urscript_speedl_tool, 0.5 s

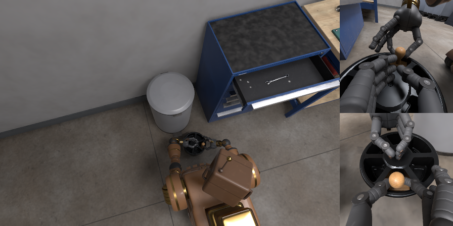R 273 1817 374, -74 67 10, 13 0 99, 20, tips 0 -18 145, 23 77 146, 0 19 147, -23 79 145. L 195 1809 386, 95 30 -1, 1 -6 -100, 0, tips 0 10 145, 23 -8 147, 0 -8 146, -23 -9 147. Camera 1975, -3 93 36, 100 3 0

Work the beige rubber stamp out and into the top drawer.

speedl(in_tool([0.014, 0.001, 0.015, 0.00, 0.00, 0.00]), a=5) # right
rq_move(246) # right
set_thumb([0.000, 0.000, 0.000]) # right
set_index([0.000, 0.000, 0.000]) # right
set_middle([0.000, 0.000, 0.000]) # right
set_ring([0.000, 0.000, 0.000]) # right
speedl(in_tool([0.000, 0.000, 0.000, 0.00, 0.00, 0.00]), a=5) # left
rq_move(255) # left
set_thumb([0.000, 0.000, 0.000]) # left
set_index([0.000, 0.000, 0.000]) # left
set_middle([0.000, 0.000, 0.000]) # left
set_ring([0.000, 0.000, 0.000]) # left
